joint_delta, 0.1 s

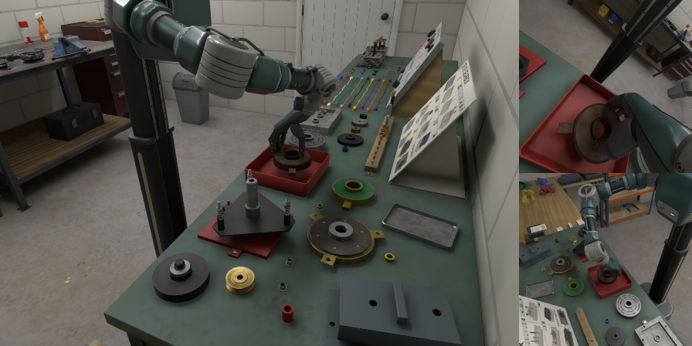R joints 75 21 -102 91 101 -82 -107, 413 3 70, 18 -3 -98, -98 8 -18, 72, tips 16 15 125, 21 102 125, 4 102 125, -12 96 121, -28 95 107. Torso joints 823. Base. Camera 713 -848 534, -37 78 -51, 91 42 -2

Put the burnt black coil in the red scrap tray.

R478492490484475516495485t502537489i499478503m502487501r501495500l500501500 B500500500
